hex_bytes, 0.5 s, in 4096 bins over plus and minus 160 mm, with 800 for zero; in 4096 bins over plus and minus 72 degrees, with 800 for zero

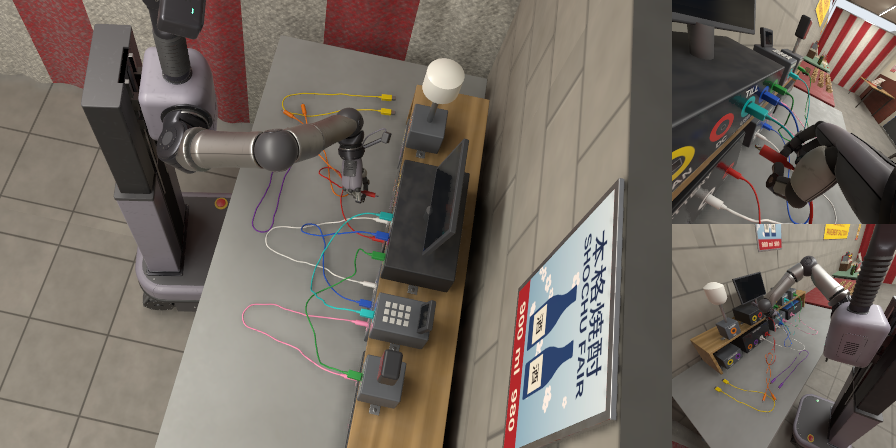R 187 1596 821, 40 91 -12, -28 0 -96, 2, tips 15 28 90, 15 47 92, 5 38 51, -9 37 46. Base. Camera 1816, 6 91 42, 100 -7 0

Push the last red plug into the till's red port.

9747DE89280A7D97E1FFF80080080080080080080080080C80080180D800800800
